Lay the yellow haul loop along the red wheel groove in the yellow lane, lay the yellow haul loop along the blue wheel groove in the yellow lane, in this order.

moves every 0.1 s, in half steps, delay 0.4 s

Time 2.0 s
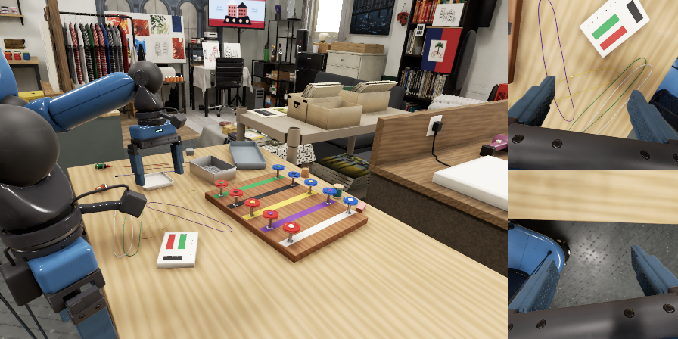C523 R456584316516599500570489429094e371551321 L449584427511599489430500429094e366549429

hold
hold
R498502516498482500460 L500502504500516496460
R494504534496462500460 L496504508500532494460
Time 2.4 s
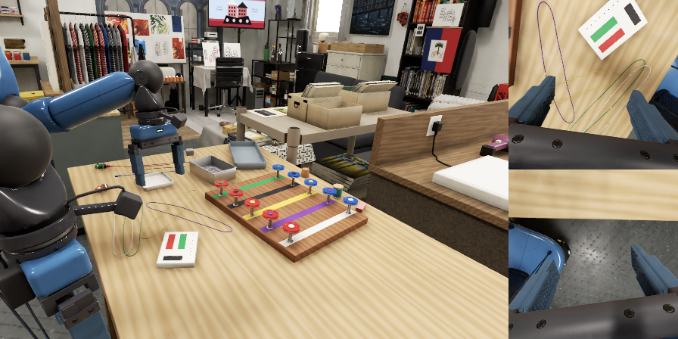C523 R455583316516599500570489429094e371551321 L448583427511599489429500429094e366549429

R492504548494450500460 L492504512500538492460
R492506554494446500500 L492506514500542490500
R492506558496444500460 L494508514502544488460
R490508562496444500460 L496508516502544488460
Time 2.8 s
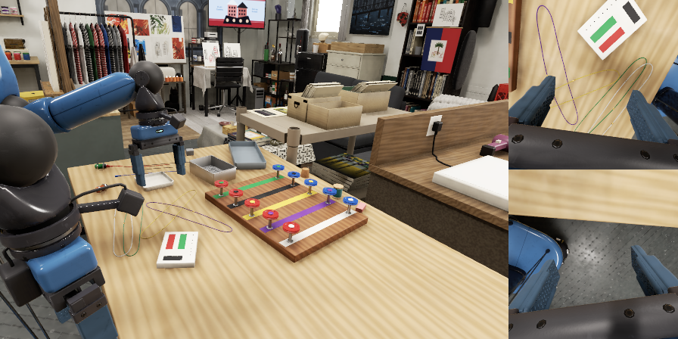C523 R455584319516599501579488440094e370552321 L449584428512598487422502438094e365550429

R490510564496444500460 L494508516502544488460
R490510564496444498465 L494508516504544486460
R490508566496444498500 L492510516504544486469
R490508570494444498500 L492510518504542486500
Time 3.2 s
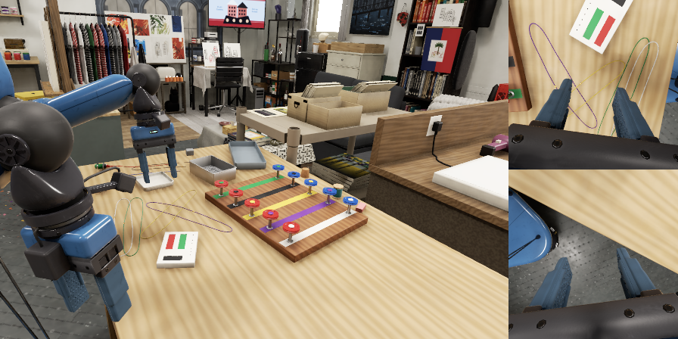C523 R453585332515599503597486479053e368552322 L447585431516597484406510467052e362550430

R490510572494444498500 L492510518504542484500
R490510572496444500500 L492510520506542484500
R490510572496444500500 L494510518506542484500
R490510574496444498500 L494510518508542484500
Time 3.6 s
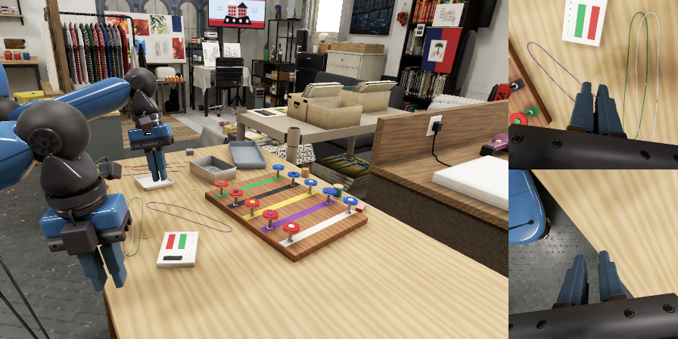C523 R451588347515599505596484522018e369552323 L446588435520596480402520500002e358551430

R488512574498444498500 L492512520508540484500
R488512574498444498500 L492514520508540484500
R490512572496444496500 L492514520510540482500
R490512572496444496500 L492512518510540482500
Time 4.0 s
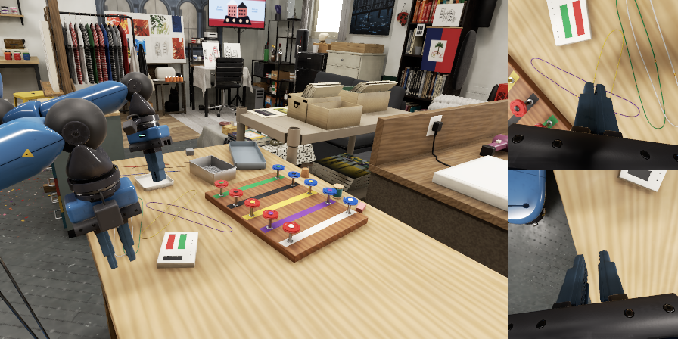C523 R449590363513599507578486561018e371551325 L444590439525594478411531532002e354551430

R488512572496444498500 L492512518510538482500
R488514572496444498500 L492514518512538482500
R490514572498444496500 L492516518514538482500
R490514570498444496500 L492516518514538482500
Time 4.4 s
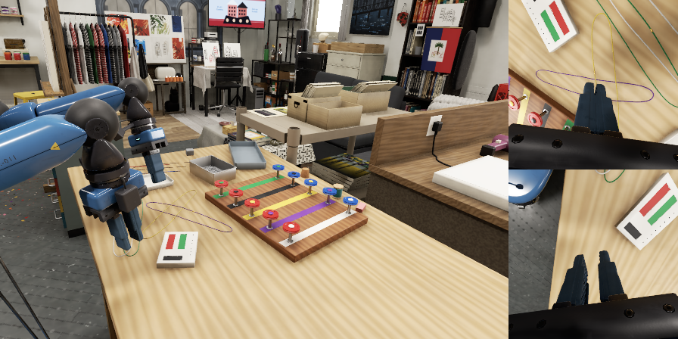C523 R446593380512599509544487589018e375551329 L442593443530592475430539560002e351551430

R490514566496444498500 L492514518514536482500
R490514564496444498500 L494514518514536482500
R490516564498444496500 L494516518516536482500
R490516560498444496500 L494518516516536480500
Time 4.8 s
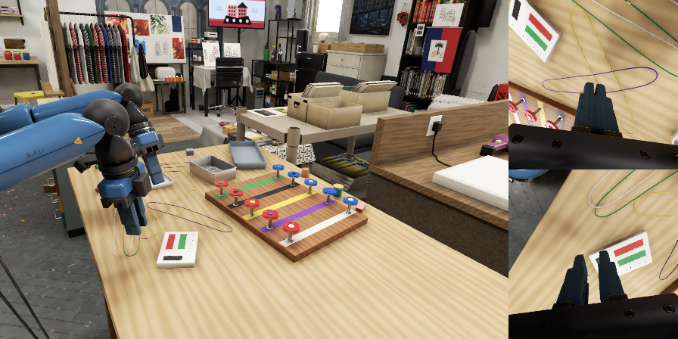C523 R444597396510599511502489599018e380549335 L441597447535590474456540581002e348552429

R492516558498444496500 L494518516518534480500
R492516556498444496500 L494516514518534482500
R492516550498444496500 L494516514518534482500
R492518548498444496500 L496518514520534482500
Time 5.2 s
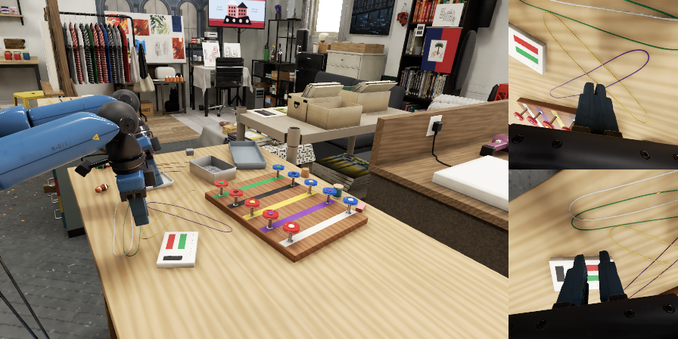C523 R442600410508599512459493591018e384547343 L439600451541587474486534593002e346552428

R492518544498444496500 L496518512522532480500
R494518540500444494500 L496520510522532482500
R494516534500448494500 L496518508520530484500
R494514526500454496500 L498514508518524486500
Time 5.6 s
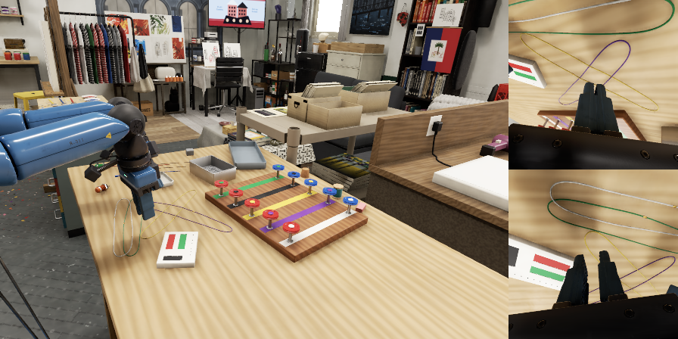C523 R440604421505599512425496566018e388544351 L438604455547585475515520597002e344552426

R498508514500474498500 L498508504512514492500
R500502504500492500500
hold
hold
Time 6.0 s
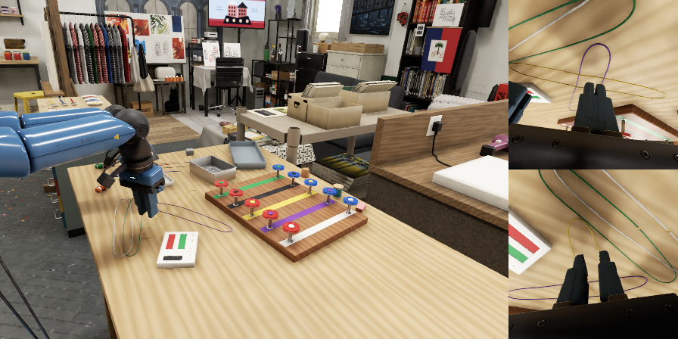C523 R438608429504599513405500531018e390541356 L438608457552582477538502593002e342552425

L500500500
R500502500498500500500
R502514504492500502500
R502528506484500504500
R502530506482498504500
